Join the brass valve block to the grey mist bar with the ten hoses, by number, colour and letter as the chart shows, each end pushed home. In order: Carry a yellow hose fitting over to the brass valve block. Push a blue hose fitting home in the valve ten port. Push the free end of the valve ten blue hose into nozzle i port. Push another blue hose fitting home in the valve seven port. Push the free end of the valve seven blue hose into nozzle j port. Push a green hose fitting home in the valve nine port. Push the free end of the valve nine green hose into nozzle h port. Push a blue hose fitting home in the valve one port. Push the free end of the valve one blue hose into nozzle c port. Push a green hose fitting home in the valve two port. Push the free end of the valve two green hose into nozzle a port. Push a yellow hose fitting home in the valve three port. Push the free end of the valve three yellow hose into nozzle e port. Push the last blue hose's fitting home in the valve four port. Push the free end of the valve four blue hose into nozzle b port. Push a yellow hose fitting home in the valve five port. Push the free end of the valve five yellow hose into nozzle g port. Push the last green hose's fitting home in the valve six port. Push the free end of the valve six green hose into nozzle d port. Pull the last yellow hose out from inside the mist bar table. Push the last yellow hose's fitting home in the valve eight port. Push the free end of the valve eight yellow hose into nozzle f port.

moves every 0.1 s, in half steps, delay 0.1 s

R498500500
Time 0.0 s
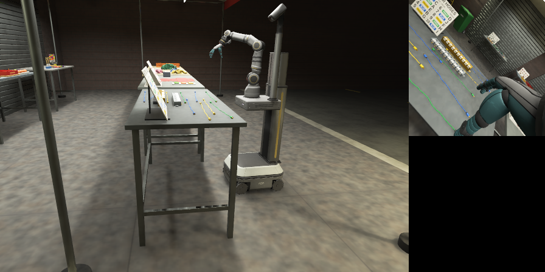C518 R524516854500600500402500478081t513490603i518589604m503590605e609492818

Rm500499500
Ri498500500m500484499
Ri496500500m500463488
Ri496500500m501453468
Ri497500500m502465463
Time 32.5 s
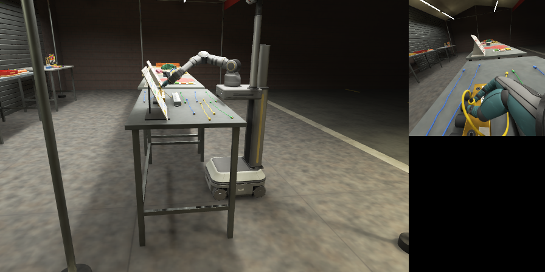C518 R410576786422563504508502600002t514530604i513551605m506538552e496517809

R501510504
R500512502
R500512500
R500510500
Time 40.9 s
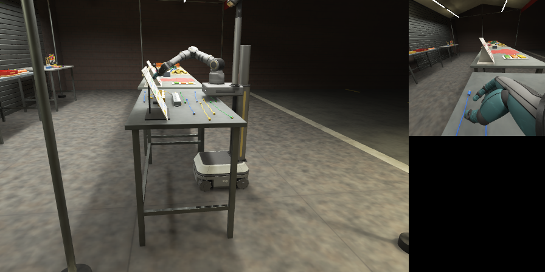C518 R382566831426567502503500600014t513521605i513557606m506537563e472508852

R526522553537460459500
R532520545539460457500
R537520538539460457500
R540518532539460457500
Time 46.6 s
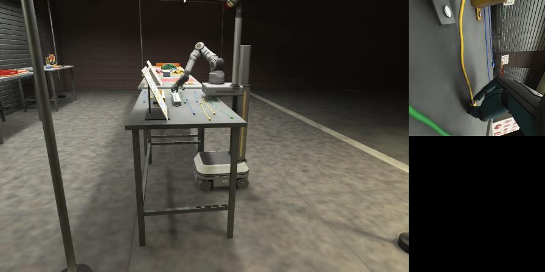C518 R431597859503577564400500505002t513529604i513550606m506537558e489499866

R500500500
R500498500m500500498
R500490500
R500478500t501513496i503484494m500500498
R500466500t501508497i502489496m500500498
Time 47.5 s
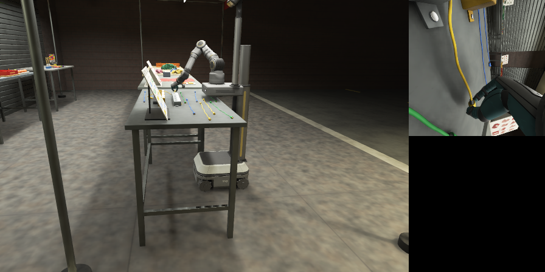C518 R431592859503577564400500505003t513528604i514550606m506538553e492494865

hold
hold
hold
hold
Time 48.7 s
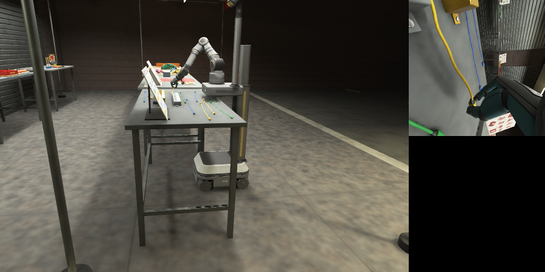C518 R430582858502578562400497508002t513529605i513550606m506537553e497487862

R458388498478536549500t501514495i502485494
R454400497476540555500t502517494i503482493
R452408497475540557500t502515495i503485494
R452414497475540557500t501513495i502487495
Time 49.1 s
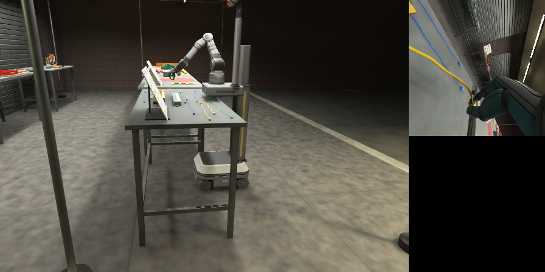C518 R423564858493584553407476526002t513529605i513550606m506537552e505479857

R452416495475540557500
R452418495475540557500t501514495i502485495
R452420495475540557500t502513496i502487496
R452420495475540557500t502514495i503485494
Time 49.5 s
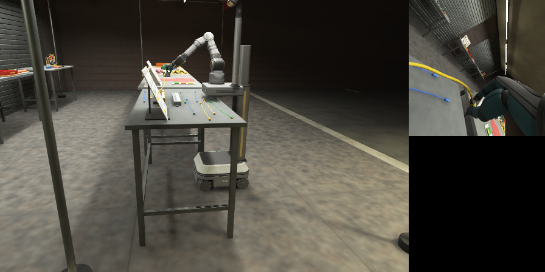C518 R416551857478587545425456549002t512529604i513550606m506537552e505478856

R452420495475542557500t502517494i503483493
R450420495475542557500t503520492i504480491
R450420495475540557500t503522491i504478490
R450422495476540555500t504525489i505476488
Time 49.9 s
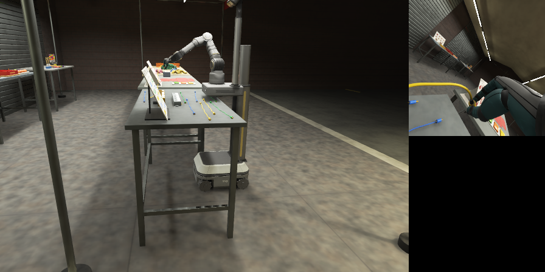C518 R408538855462583539454446570002t513529604i513549606m506537552e502479855

R453422493476540555500t504527488i506474487
R453422493475540557500i505474487
R453422493475540557500
R453422493475540557500
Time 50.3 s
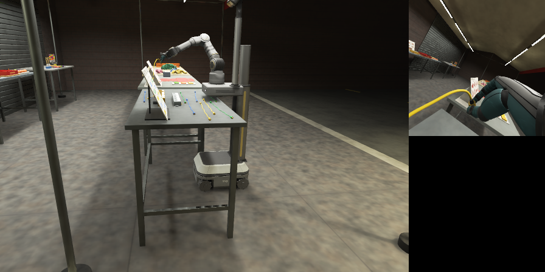C518 R401528854448577538482447583002t513529604i513549606m506537552e495481853

R451422493475540557500
R451422493475540557500
R449422492475542557500
R449420492475542557500
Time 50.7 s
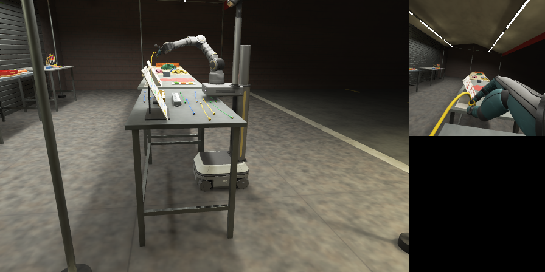C518 R392514853434563541519461590001t513529604i514549606m506537552e487485849

R447416492475540557500
R447416492477538555500
R455430493484530542500
R466448495490520529500
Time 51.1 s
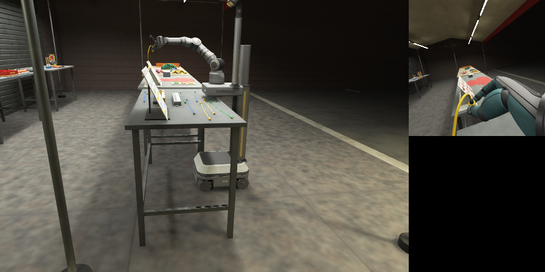C518 R384501852428549549547483587001t512529604i514549606m506537552e477491841

R476462496493512517500
R482468499496508514500
R482470499497506510500t504524490i504477489
R479464489498504512500t503516494i502484494
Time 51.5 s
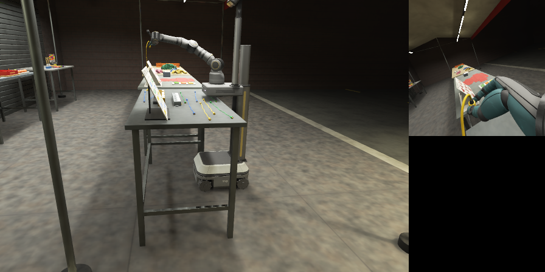C518 R379494851427543553556494583001t512529604i514549606m506537552e471496831

R482460487498502512500t503513496i502488496e475542440
R496474501497504508500t503514495i502486495e476542474
R523488520497506504500t503517494i503483493e491526545
R556496545498506500500t503520492i504480491
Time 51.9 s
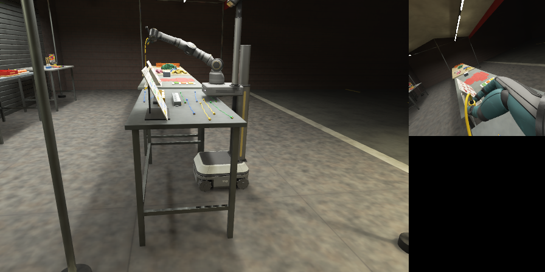C518 R376487849425539553558499582002t513529605i513550606m506537552e467501822

R591486564500500500500t503518493i504482492
R620478579500494500500t503520492i504481492e587462685
R636476591498490498500t503522491i501478490e621450676
R647476597499486496500t506524489i498476488e655436653
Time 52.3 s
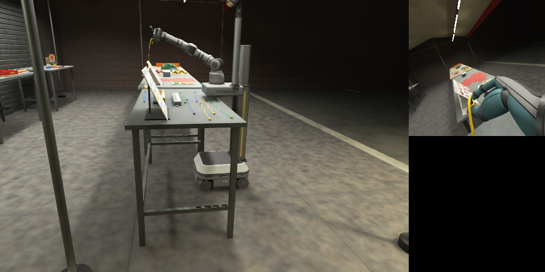C518 R386486857425539554558500581001t511530604i519548606m506537552e471500843

R655478600497480493500t508526488i505474487e689430626
R661480601498476490500e720432598
R663484599498472488500i504474487e732452571
R663492597498470488500i505475487
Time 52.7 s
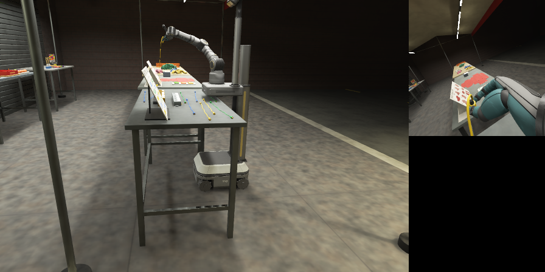C518 R408482873421541546550500586001t511529604i513549606m506537552e497490865

R659502597496470487500
R653526596496470489500e690588557
R642558590498470490500e687604536
R616598574498468490500e684594502
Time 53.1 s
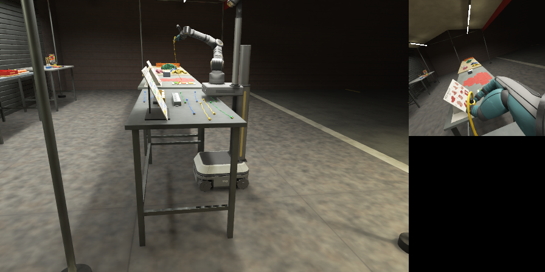C518 R429482886418546534537499593001t515529604i514549606m506537552e529493875

R578634556498468490500e669564467
R539662536498468490500e632542453
R499676522496468489500e584532466
R463676503495466491500e535512483
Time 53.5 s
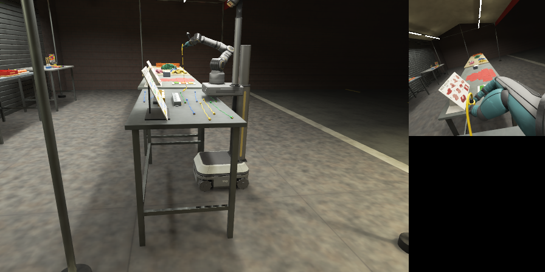C518 R447500898416551518519498598001t515529604i514549606m506537552e555505874

R432666480495466491500e490482499
R408648450496466489500t502526487e446474520
R390622415496466489500e409476539
R380594383496466489500e384484547
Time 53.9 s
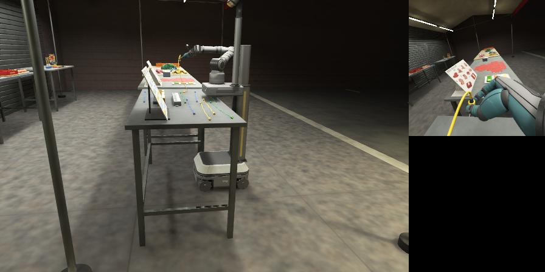C518 R439526896416555502502499600001t516529604i514549606m506537552e558505873

R379568350496466489500t501526488i505474487e366484544
R389550325498466490500e355482533
R404540307498466490500e352482518
R421536298498466490500e354482504
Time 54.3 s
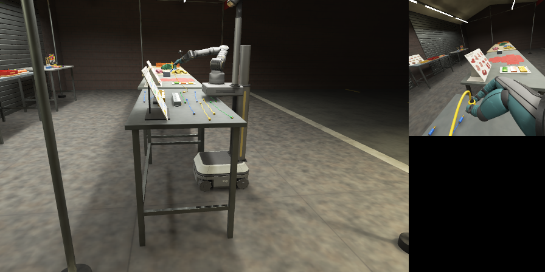C518 R424538879420559488486501599001t515530604i513549606m506537552e539502880

R440534293495466491500t500524489i505476488e358484489
R458534293495466491500t500521491i504478490e368486480
R478534298495466491500t500519493i504481492e375490469
R491536306497468491500t500520492i504479491e382494464
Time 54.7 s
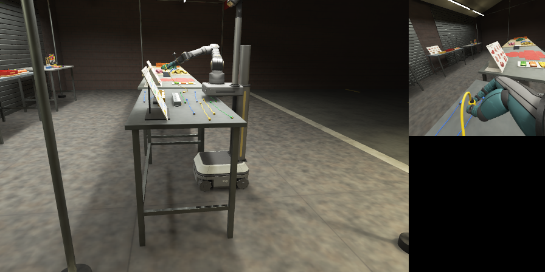C518 R412544848426562473469504595001t514530604i513549606m506537552e517500879

R498536316497468491500t501523490i505477489e385498456
R496540323497470491500t500517493i503483493e384504448
R485544330497472491500t500514495i502486494e380512435
R479562343497476491500t501515495i503484494e380524427
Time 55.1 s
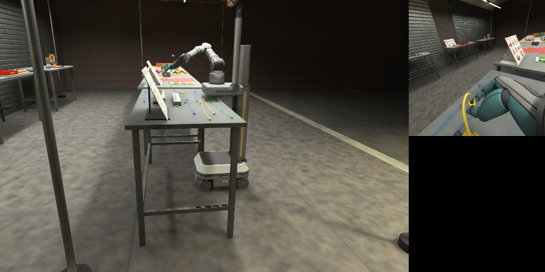C518 R411550814436565459452507587002t513529604i513549606m506537552e498499873

R480588362497480493500t502518493i504482492e385540428
R490604395499484496500t502521492i504479491e404550437
R498606433t503523491i500477489
R501590466t506523490i496477488
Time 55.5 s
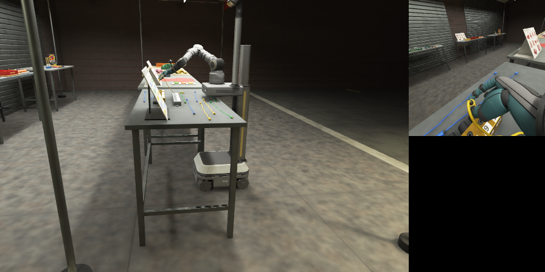C518 R409559794443567452443510582000t511530604i521548606m506537552e481504862

R502566488500496500500t509523489i501474486e476524484
R501542496t509518493i501480491e488508488
R500522500t509510497i500488495
hold
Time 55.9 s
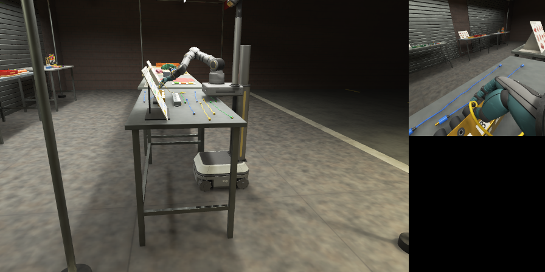C518 R409574787445567450440510580000t504532603i515548605m506537552e475509858

hold
R500500502t507512497
hold
hold
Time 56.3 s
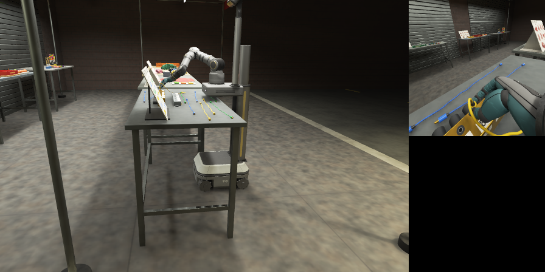C518 R409575787445567450440510579001t507529604i514549605m506537552e474509857

R500498500498508498500
R500498500496516497500
R500498498494528497500
R502498498492538497500e476500460
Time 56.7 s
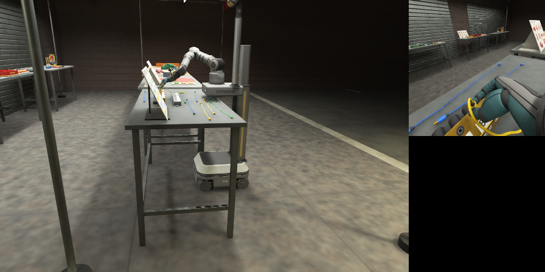C518 R409575787444567451442511581002t508528604i514548605m506537552e474509857

R502496498492546499500e472492447
R502496498492548499500
R503498496492546499500
R503500496492544497500
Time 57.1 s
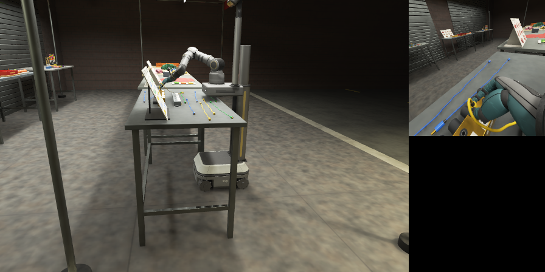C518 R409575787437566459458515589002t508528604i514548605m506537552e470508850

R500502498494536497500
R500502498496528497500
R500500500498518500500
hold
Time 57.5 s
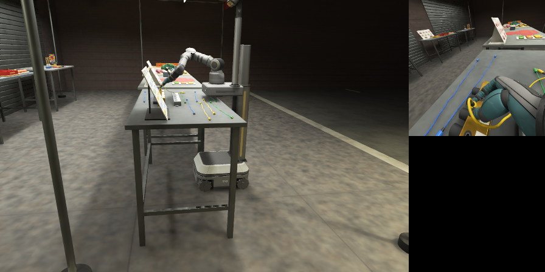C518 R409575787430566473481519596002t508528604i514548605m506537552e467511844

hold
hold
hold
hold
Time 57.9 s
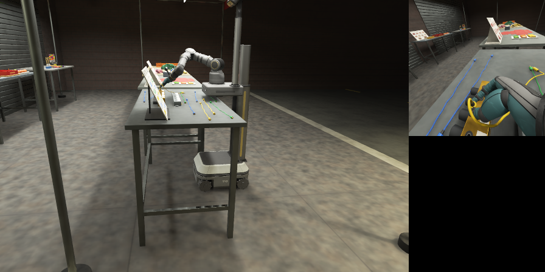C518 R409575787429566476485519597002t508528604i514548605m506537552e466511843

hold
hold
hold
hold
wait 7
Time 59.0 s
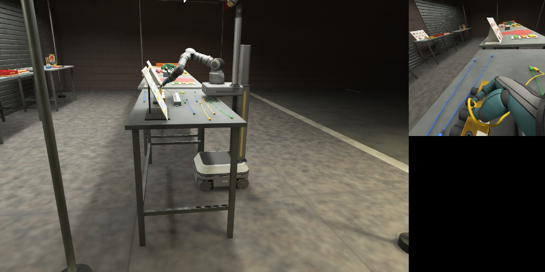C518 R409575787429566475484519597002t508528604i514548605m506537552e466511843

hold
hold
hold
hold
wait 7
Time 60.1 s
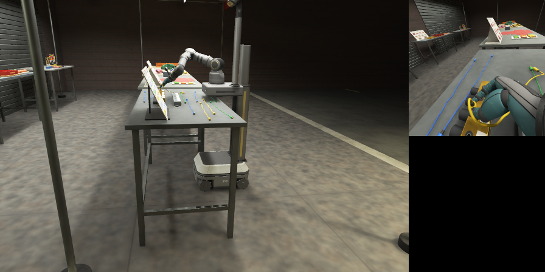C518 R409575787429566475484519597002t508528604i514548605m506537552e466511843

hold
hold
hold
hold
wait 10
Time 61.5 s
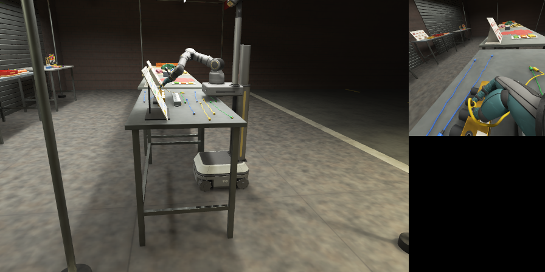C518 R409575787429566475484519597002t508528604i513548605m506537552e466511843

hold
hold
hold
hold
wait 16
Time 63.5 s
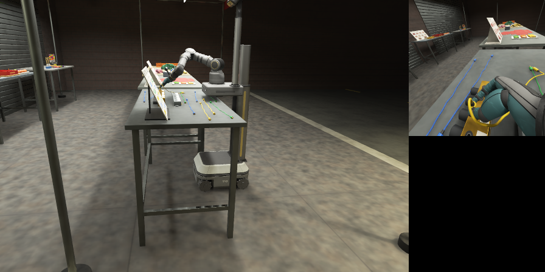C518 R409575787429566475484519597002t509528604i513548605m506537552e466511843

hold
hold
hold
hold
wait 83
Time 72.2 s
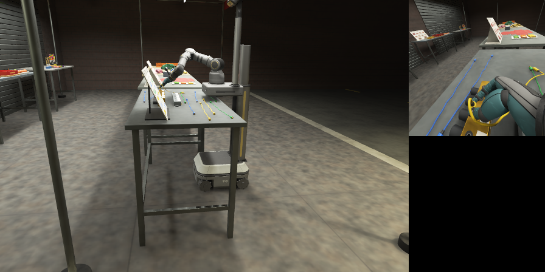C518 R409575787429566475484519597002t509528604i513548605m506537552e466511843

hold
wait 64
R500502502505500507500
R500504502510500514500
R502506502517500521500
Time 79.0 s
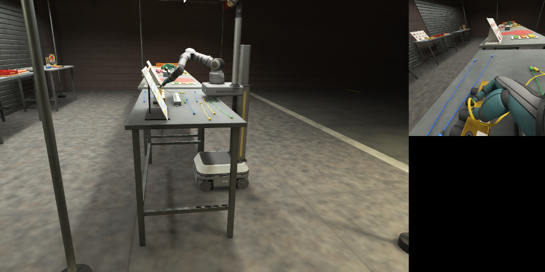C518 R409575787428565476484518597002t509528604i513548605m506537552e466511843

R502508502520500525500
R502508500519500523500
R502508500517500521500
hold
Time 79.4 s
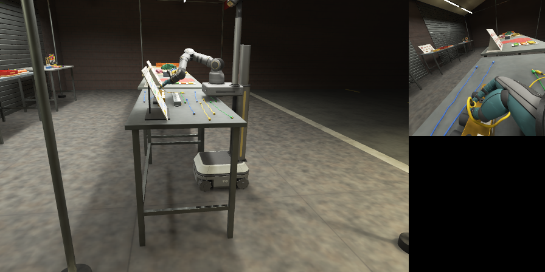C518 R409576788421559481483508598002t509528604i513548605m506537552e465512838

hold
hold
hold
R498498502501500494500
R498498502500500488500
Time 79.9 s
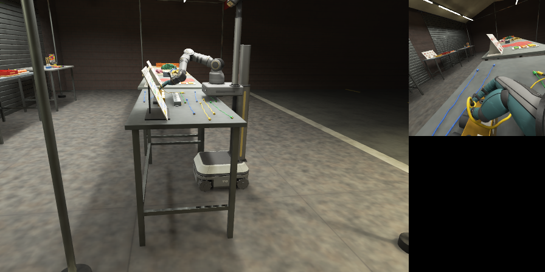C518 R409576788418555484482502598002t509528604i513548605m506537552e464513836

R497498504500500486500
R498498502498500486500
R498504502
R498506502
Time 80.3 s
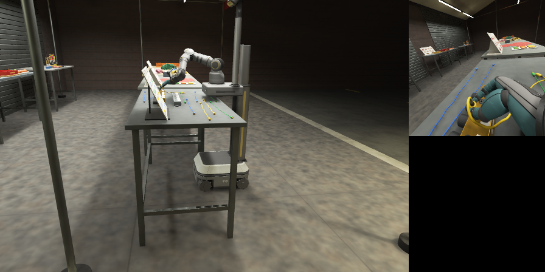C518 R409576788421559484483503598002t509528604i513548605m506537552e464512837

R498512502
R500514502
R500518500
R500518500
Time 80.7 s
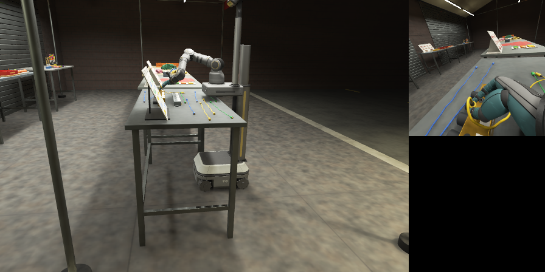C518 R409578788423561484483504598002t509528604i513548605m506537552e464513837

Rt504517494i502485494
Rt504520493i503483493
R498506500t504516493i503486494
Rt504517492i503486492
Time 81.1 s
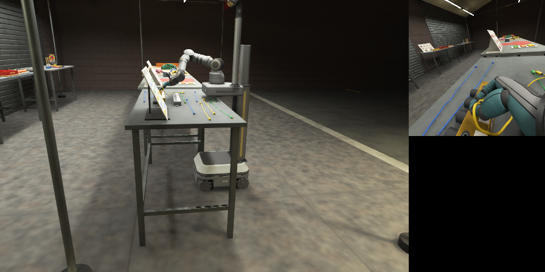C518 R409580788423562484483504598000t511535603i514541603m506537552e463514837

Rt503510496i501492496
Rt502499502i500502502m499499510
R500498502t502500502i499503503
R501488508t502502502i500501502
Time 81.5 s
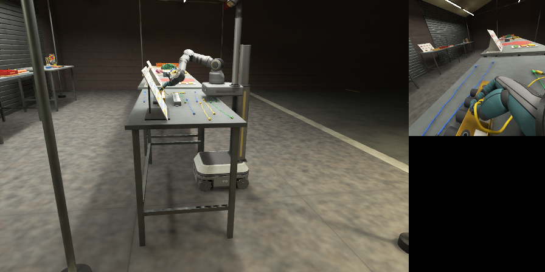C518 R409580788423561484483504598000t511534603i514542604m506537554e463514836

R495478519500500498500t502505499i501496499
R474462553503496492500t502517494i503482493m500501500
R450452588508492485500t503526487i505473486m500500497
R431452619517482470500t503527486i505472485
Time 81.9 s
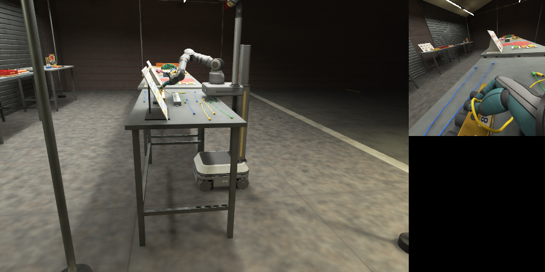C518 R408578790423562484482504598000t513535605i514544606m505536561e465512839

R427460633523474457500t503520491i503480490m500500497
R451468640526468447500
R485474639527466443500t507517493i503487492m500500497
R528478634529464442500t507519492i503486491
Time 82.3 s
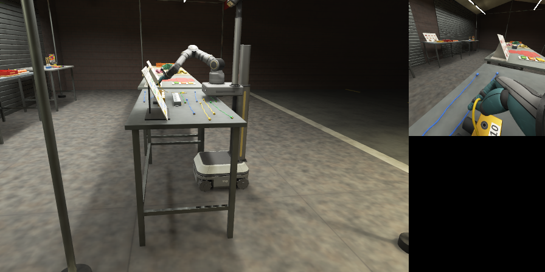C518 R398572808439577483472498596000t508544601i516531601m505537557e473504851

R562484625529464442500t507519491m500500498
R582500614529464440500t508521490i504484489m500500498
R587524606529466440500
R576560598529466444500m500500498
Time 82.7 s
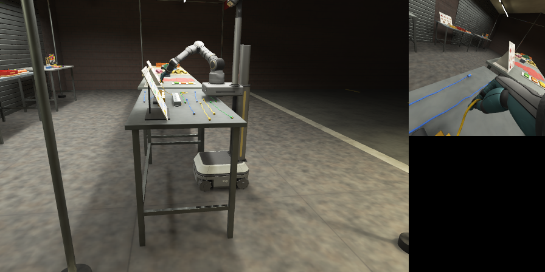C518 R405570828467594488454495589000t508545602i516532601m505538556e486495861

R561590590526470449500
R542598571518478462500m500500498
R527588551512486475500
R514566530
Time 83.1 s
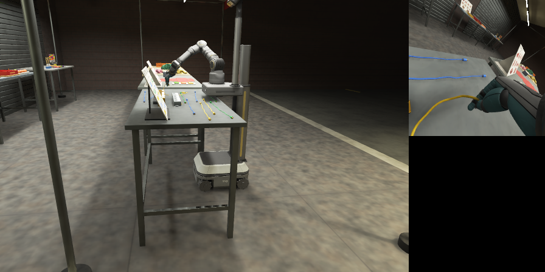C518 R416581843495600499439498579000t507545602i516531601m505539556e491495865

R505546519
hold
R501512504
hold
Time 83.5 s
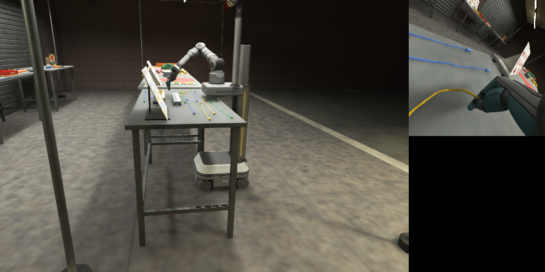C518 R418589847500600501437499577000t507545602i516531601m505540556e489499867

hold
R500500500
hold
Rt508520490i503485490
Rt507508496i501496497m500499500
